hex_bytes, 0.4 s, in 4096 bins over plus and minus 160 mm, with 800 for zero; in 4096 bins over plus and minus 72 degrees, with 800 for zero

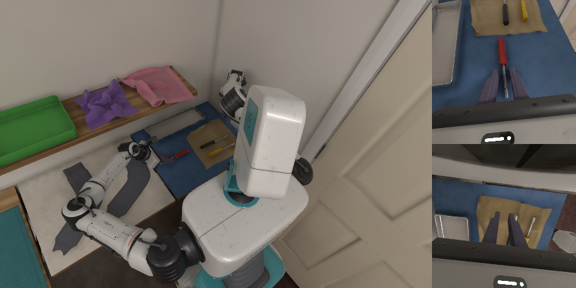R 167 923 928, 0 100 0, 59 1 -81, 21. L -107 1002 702, 53 74 41, 62 0 -79, 28. Base. Camera 1020, 9 77 63, 99 -12 0

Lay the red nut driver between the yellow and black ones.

800800800800800800D5B7FF801806800800800FFF800800800
